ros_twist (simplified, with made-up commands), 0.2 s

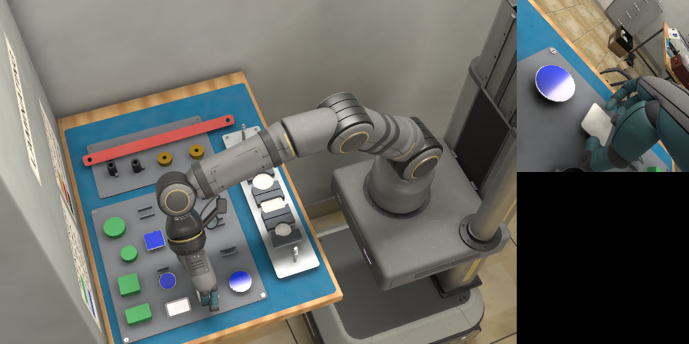R 541 153 832, 1 -1 -100, 0 100 -1, 25, tips 13 13 90, 13 66 91, 5 36 62. Base. Camera 614 655 1980, -18 -52 -83, -94 33 0

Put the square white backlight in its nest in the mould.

twist: {linear: {x: 0.000, y: 0.002, z: -0.003}, angular: {x: 0.00, y: 0.00, z: 0.00}}
gripper: {position: 0.025}
thumb: {thumb_x: 0.000, thumb_y: 0.000, thumb_z: 0.000}
index: {index_x: 0.000, index_y: 0.000, index_z: 0.000}
middle: {middle_x: 0.000, middle_y: 0.000, middle_z: 0.000}
cmd_vel: {linear: {x: 0.000, y: 0.000}, angular: {z: 0.00}}
